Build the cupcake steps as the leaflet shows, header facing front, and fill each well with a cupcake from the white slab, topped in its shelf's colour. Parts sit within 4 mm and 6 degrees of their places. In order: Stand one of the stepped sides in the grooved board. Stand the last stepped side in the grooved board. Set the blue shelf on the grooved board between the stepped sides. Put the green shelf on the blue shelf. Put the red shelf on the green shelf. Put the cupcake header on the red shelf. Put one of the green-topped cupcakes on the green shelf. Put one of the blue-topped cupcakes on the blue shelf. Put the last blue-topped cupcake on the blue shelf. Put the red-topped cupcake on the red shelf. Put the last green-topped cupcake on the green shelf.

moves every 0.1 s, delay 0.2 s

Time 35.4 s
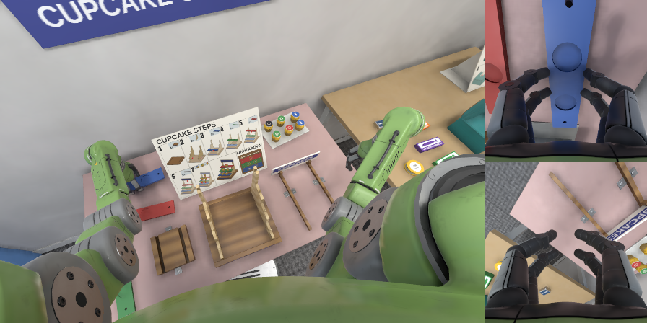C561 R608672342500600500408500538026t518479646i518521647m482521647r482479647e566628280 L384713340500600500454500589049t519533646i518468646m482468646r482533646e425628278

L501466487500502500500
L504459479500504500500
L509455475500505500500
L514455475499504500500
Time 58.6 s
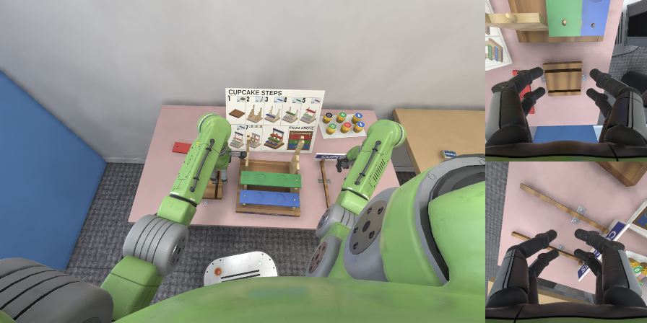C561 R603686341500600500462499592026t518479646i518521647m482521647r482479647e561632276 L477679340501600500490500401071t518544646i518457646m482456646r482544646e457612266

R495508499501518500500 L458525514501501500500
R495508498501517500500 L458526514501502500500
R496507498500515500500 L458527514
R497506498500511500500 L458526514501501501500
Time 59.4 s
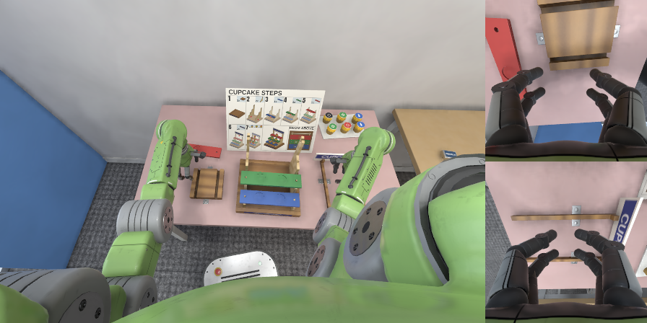C561 R600693341500600501502499600026t518479646i518521647m482521647r482479647e560632275 L438703353501600499487499401071t518544646i518457646m482456646r482544646e446618280

L482505503
L493500501
hold
hold
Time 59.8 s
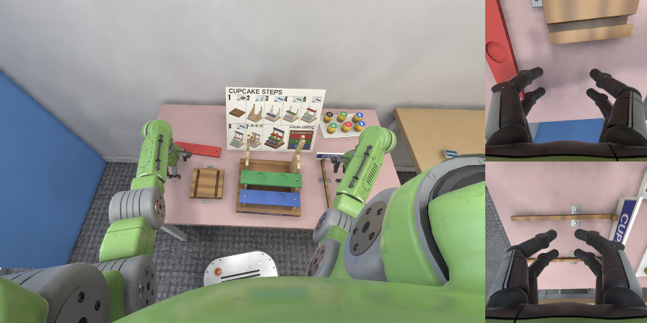C561 R601691341500600501502499600026t518479646i518521647m482521647r482479647e560632275 L430704355501600499486499401071t518544646i518457646m482456646r482544646e443617283

hold
hold
B501499500
L499500499 B507495500
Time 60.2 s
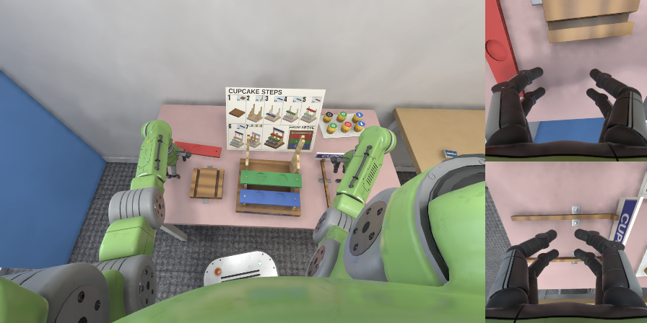C561 R601691341500600501502499600026t518479646i518521647m482521647r482479647e560632275 L429704355500600500486500401071t518544646i518457646m482456646r482544646e443617283

B518488500
R501501501 B530480499
B539474499
B544471499
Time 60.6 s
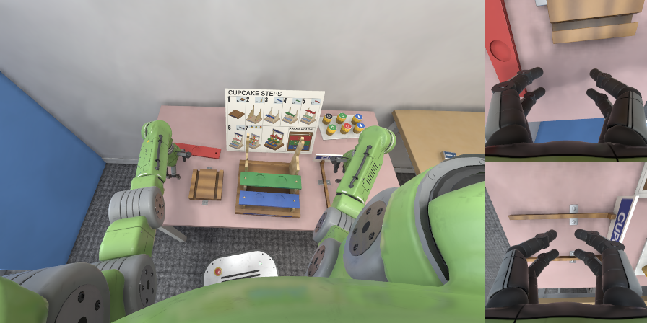C561 R601690343500600501502499600026t518479646i518521647m482521647r482479647e563632280 L430704357500600500486500401071t518544646i518457646m482456646r482544646e445617289

B544471499
B538474499
B529480500
B517489500
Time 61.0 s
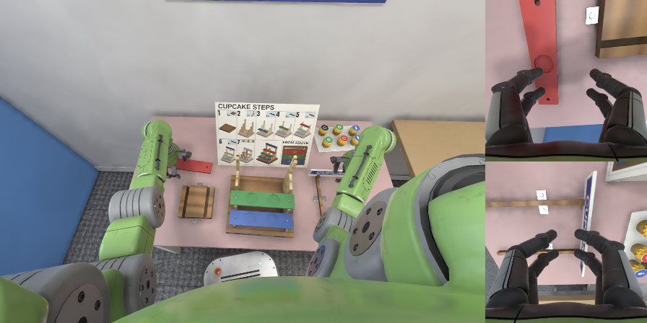C561 R600692340500600500502500600026t518479646i518521647m482521647r482479647e560632275 L429705355500600499486499401071t518544646i518457646m482456646r482544646e443617283

hold
hold
hold
hold
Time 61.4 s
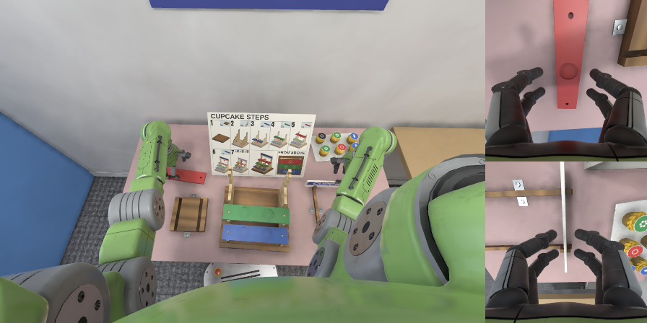C561 R600691339500600501502499600026t518479646i518521647m482521647r482479647e559632272 L429705354500600500486499401071t518544646i518457646m482456646r482544646e442618281

hold
hold
hold
hold
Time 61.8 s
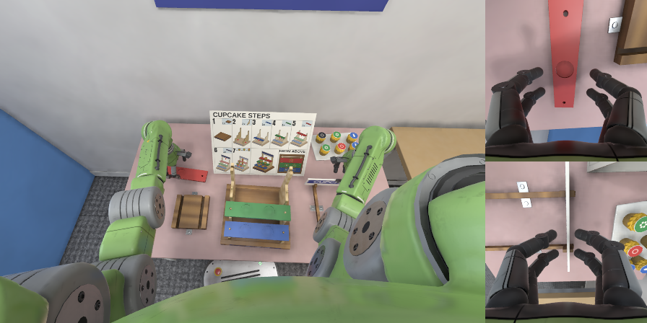C561 R601691341500600501502499600026t518479646i518521647m482521647r482479647e561632275 L429705356500600500486500401071t518544646i518457646m482456646r482544646e443617284

hold
hold
L498506498
L498513499
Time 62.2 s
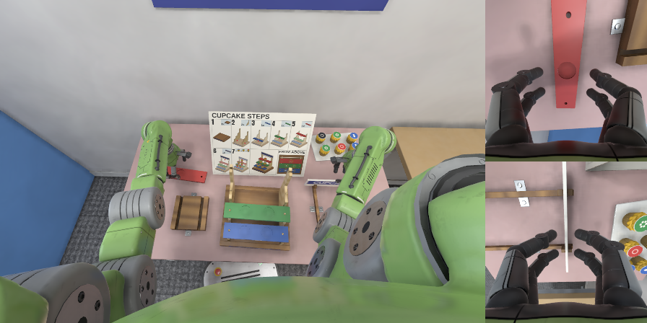C561 R601691341500600501502499600026t518479646i518521647m482521647r482479647e560632275 L429704355500600500486500401071t518544646i518457646m482456646r482544646e443617283

L498516499
L499515499
L500508498501500500500
hold
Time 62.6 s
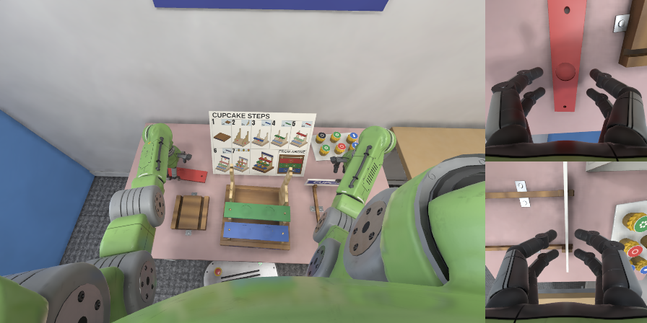C561 R601691341500600501502499600026t518479646i518521647m482521647r482479647e560632275 L429710355500600499486499401071t518544646i518457646m482456646r482544646e442618285

hold
hold
hold
hold
